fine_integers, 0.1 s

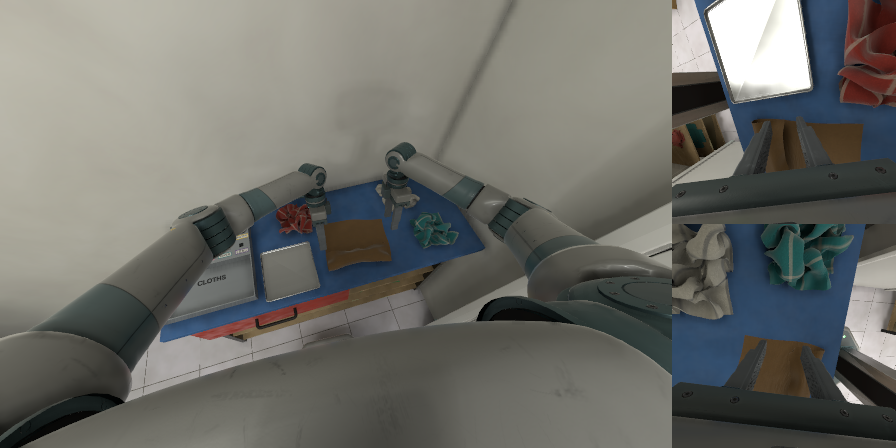R 546 -315 867, -23 0 -97, -97 1 23, 57. L 525 -50 836, -41 0 -91, 91 0 -41, 40. Base. Head -12 58. Camera 124 -17 1610, 51 -11 -85, -21 -98 0
54607,-31478,86726,20901,-21047,-2370,5696,52459,-4981,83616,-19909,-19917,4230,4031,0,0,0,-2101,10137

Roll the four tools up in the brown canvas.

55938,-30100,85712,21023,-21952,-1368,5997,54810,-6260,84815,-21181,-20791,2589,5027,3,3,0,-2101,10137
